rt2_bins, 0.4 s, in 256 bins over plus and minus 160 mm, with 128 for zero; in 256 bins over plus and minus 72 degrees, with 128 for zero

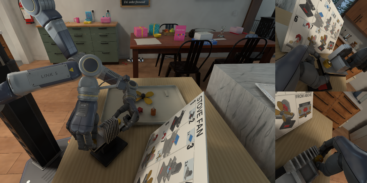R 540 -57 112, 0 0 -100, 30 -96 0, 14, tips 13 33 123, 24 61 124, 7 63 125, -10 40 61, -21 40 55. L 561 60 83, -19 -97 -17, -98 20 0, 28, tips 17 -19 124, 16 -79 125, 7 -45 63, -10 -43 56, -22 -42 51. Base. Camera 801 -249 497, -37 74 -56, 90 45 -1

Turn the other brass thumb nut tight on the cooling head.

0 128 128 128 128 128 123 209 123 100 141 131 142 133 129 145 135 128 128 129 128 128 129 128 128 128 128 128 128 219 128 128 128 128 128 128 128 128 128 128 128 128 128 128 128 128 128 128
